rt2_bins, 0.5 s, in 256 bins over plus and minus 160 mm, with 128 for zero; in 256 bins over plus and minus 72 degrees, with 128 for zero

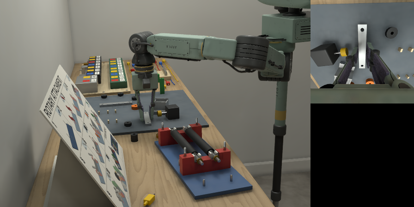R 709 -13 30, 0 0 -100, 98 -19 0, 19. Base. Camera 1058 1336 483, -26 -92 -29, -96 29 -5

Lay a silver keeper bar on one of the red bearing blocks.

0 125 151 177 128 128 110 232 128 128 128
